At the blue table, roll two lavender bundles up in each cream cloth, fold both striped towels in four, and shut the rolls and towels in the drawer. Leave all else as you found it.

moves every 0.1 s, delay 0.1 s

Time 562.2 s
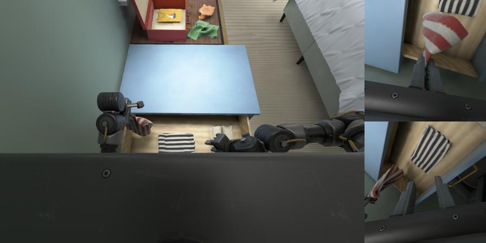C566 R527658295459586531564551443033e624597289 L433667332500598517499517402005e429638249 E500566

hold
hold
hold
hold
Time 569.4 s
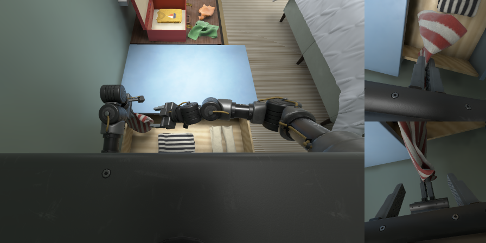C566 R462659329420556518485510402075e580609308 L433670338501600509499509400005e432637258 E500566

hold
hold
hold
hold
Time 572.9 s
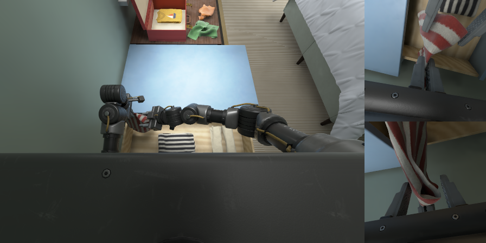C566 R445674333419556518485510402052e559614305 L433670338501600509499509400005e432637258 E500566

hold
R500500500500500500494
R500500500
hold
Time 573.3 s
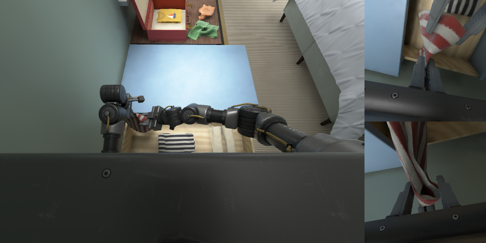C566 R445674333419556518485510402040e559614305 L433670338501600509499509400005e431637258 E500566

hold
R500500500500500500494
hold
R500500500500500500494
hold
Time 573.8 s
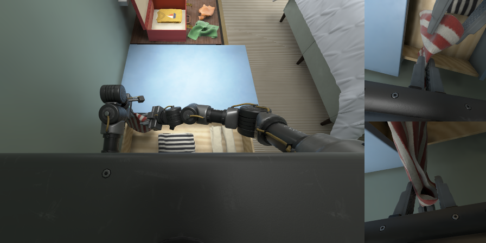C566 R445674333419556518485510402034e559614305 L433670338501600509499509400005e432637258 E500566

R500499500500500500494
hold
R500500500500500500497
hold
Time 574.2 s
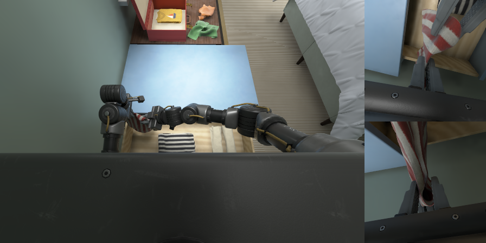C566 R445674333419556518485510402022e559614305 L433670338501600509499509400005e432637258 E500566

R500500500500500500494
hold
R500500500500500500495
hold
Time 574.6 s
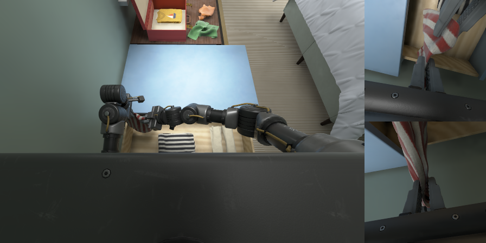C566 R445674333419556518485510402007e559614305 L433670338501600509499509400005e432637258 E500566

R500500500500500500497
hold
hold
hold
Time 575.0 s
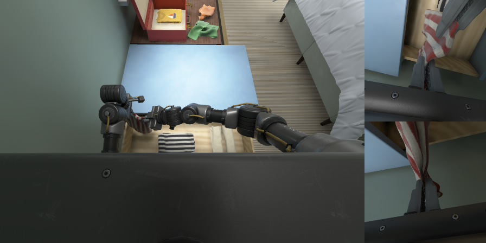C566 R445674334419556518485510402003e559614305 L433670338501600509499509400005e432637258 E500566

R500500499500500500497
hold
hold
R501500500500500500504
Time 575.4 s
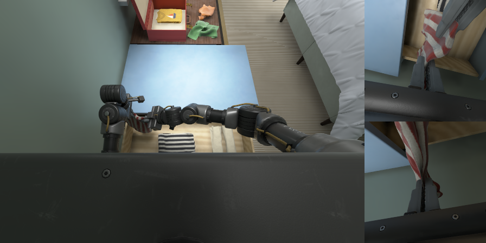C566 R445674333419556518485510402003e559614305 L433670338501600509499509400005e432637258 E500566

hold
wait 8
R502498502
R503497505
R504496507
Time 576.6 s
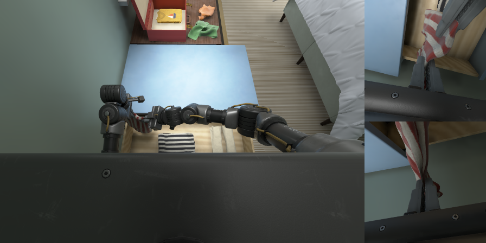C566 R445674334419556518485510402003e559614305 L433670338501600509499509400005e432637258 E500566

R505496507
R505496506
R504496506
hold
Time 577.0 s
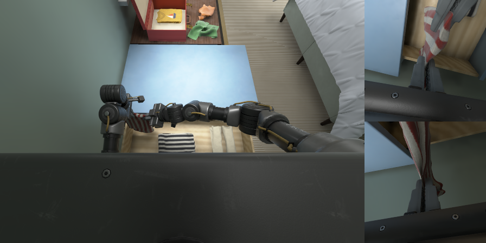C566 R447672336419556518485510402003e560613306 L433669338501600509499509400005e432637258 E500566

R502499502
R501500500
hold
hold
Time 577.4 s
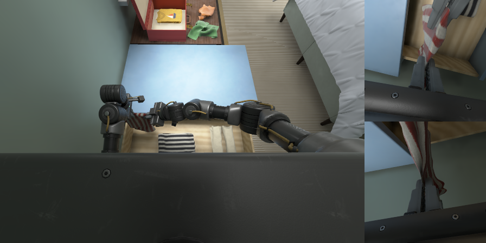C566 R448672337419556518485510402003e561612307 L433669338501600509499509400005e432637258 E500566

hold
hold
hold
hold
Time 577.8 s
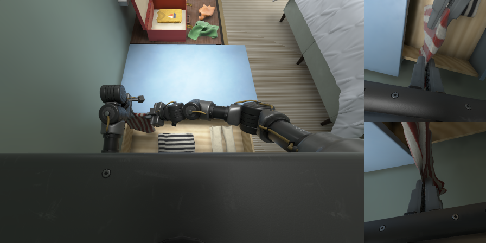C566 R448672337419556518485510402003e561612307 L433669338501600509499509400005e432637258 E500566

hold
hold
hold
hold
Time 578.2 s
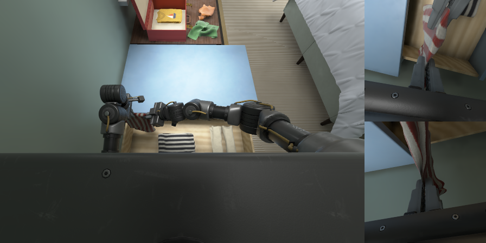C566 R448672337419556518485510402003e561612307 L433669338501600509499509400005e432637258 E500566

hold
hold
hold
R501497505 L500497505
R501495509 L500495509
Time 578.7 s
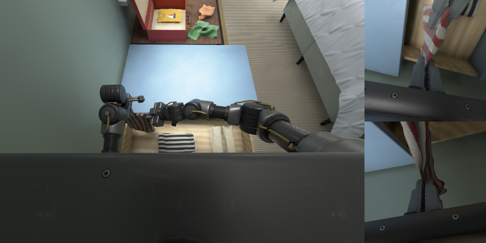C566 R448672337419556518485510402003e561612307 L433669338501600509499509400005e432637258 E500566

R501493512e499492509 L500494512
R501494511 L500494512
R501493511 L500493512
R501494510 L500494510
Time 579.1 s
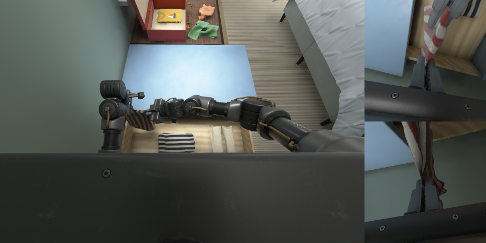C566 R448669341420556518485510402003e560610309 L433667342501600509499509400005e432636263 E500566

R501496507 L500496506
hold
R500499500 L500500500
hold
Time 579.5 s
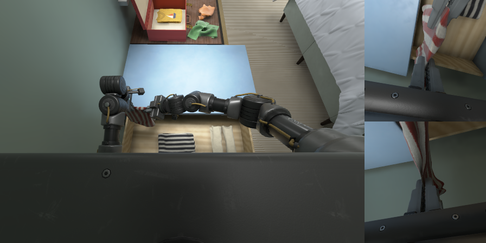C566 R448668344419556518485510402003e560608311 L433666345501600509499509400005e432635266 E500566

hold
hold
hold
hold
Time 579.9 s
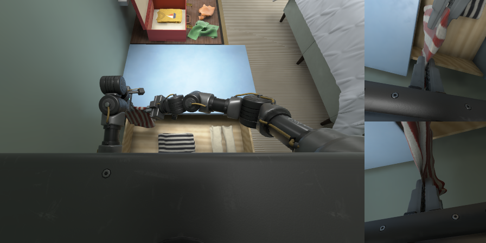C566 R448668344419556518485510402003e560608311 L433666345501600509499509400005e432635266 E500566

R501501500 L500501500
R501507500e501506501 L500507500e500507500
R500515499e501515501 L500516500e500516500
R500523499e500523500 L500524500e500522499
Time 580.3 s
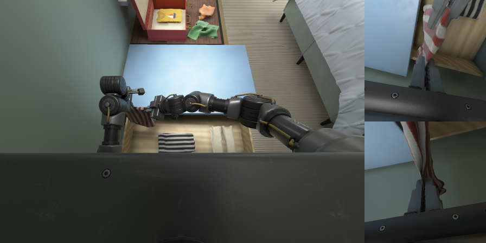C566 R448668345419556518485510402003e560608311 L433666345501600509499509400005e432635266 E500566

R500527500e499524498 L500527500e500523499
R501526500e499524498 L500526500e500523499
R501523500e500523499 L499523500e499522499
R501520500e501521500 L500520500e499521500
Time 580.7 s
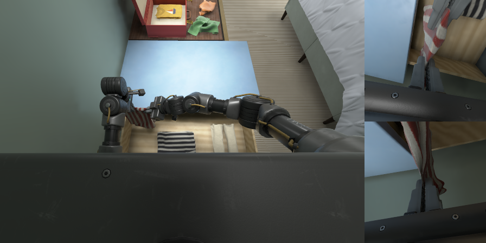C566 R448669344419556518485510402003e559610310 L433667345501600509499509400005e432636265 E500566

R500514500e502519502 L500514500e499521502
R500506500 Le500513502
hold
hold
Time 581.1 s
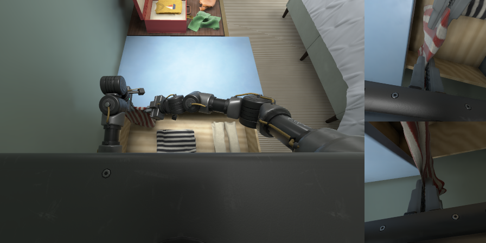C566 R448668344419556518485510402003e560608311 L433665345501600509499509400005e432635266 E500566

L500501499
hold
hold
hold
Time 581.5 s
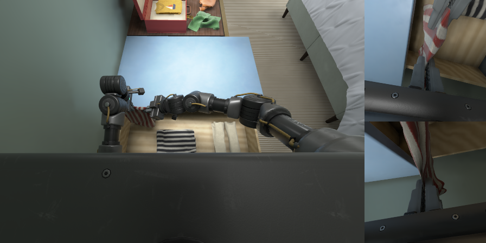C566 R448668344419556518485510402003e560608311 L433666345501600509499509400005e432635266 E500566

hold
hold
hold
hold
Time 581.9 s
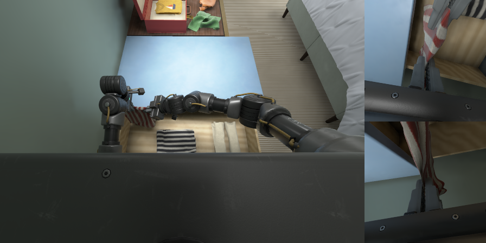C566 R448668344419556518485510402003e560608311 L433666345501600509499509400005e432635266 E500566

hold
hold
hold
hold
R501504494 L500504493
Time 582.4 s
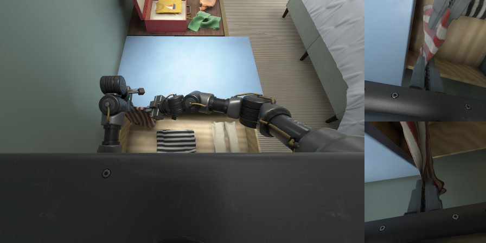C566 R448668344419556518485510402003e560608311 L433666345501600509499509400005e432635266 E500566

R502508488 L501508487500500501500
R503510484 L502511483
R503510483 L502510484
R503510483 L502511484
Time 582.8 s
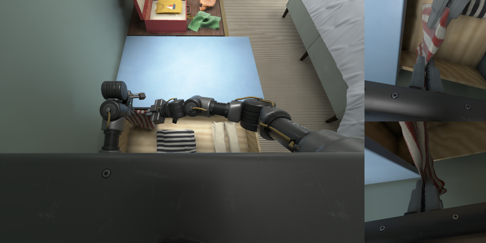C566 R448671340420557518485510402003e561610309 L434669340500600509499509400005e431636262 E500566

R503510484 L501511484
R502513484 L501513484
R501514484 L500514483499500500500
R500515483 L500515483
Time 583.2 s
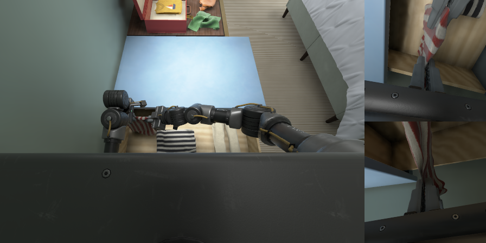C566 R449676333420557518485510402003e562614305 L434674333500600509499509400005e431637254 E500566

R500515483 L499516483499500501500
R501515483 L500516483498500501500
R501514483 L500515484
R501515483 L500515483
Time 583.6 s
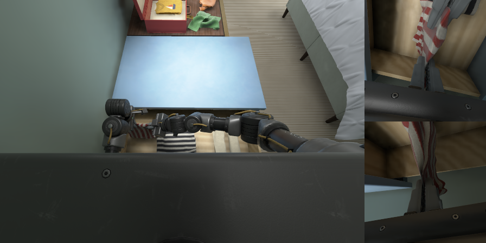C566 R449682326419556518485510402003e562618300 L434680327499600506499506400005e430638247 E500566

R501515484 L500515483499500500500
R501516484e498506492 L500516484498500500500
R501517485e496506492 L500518485
R501519486e495507489 L499519486499500500500
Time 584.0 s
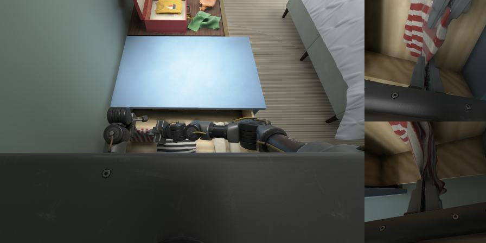C566 R449688320419556518485510402003e561621296 L434686320500600505499505400005e430638241 E500566

R500518485 L499518486499500500500
R500517485 L499518486498500500500
R500517485 L499518486
R501518486 L500518486499500500500
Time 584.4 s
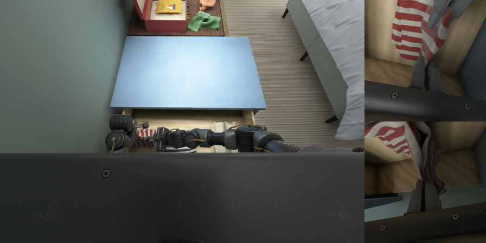C566 R449696314419556518485510402003e559624291 L434694314500600502499502400005e431638236 E500566

R501519486 L500518486499500500500
R501518486 L500518486498500500500
R500517486 L499517486
R501510492 L499511491
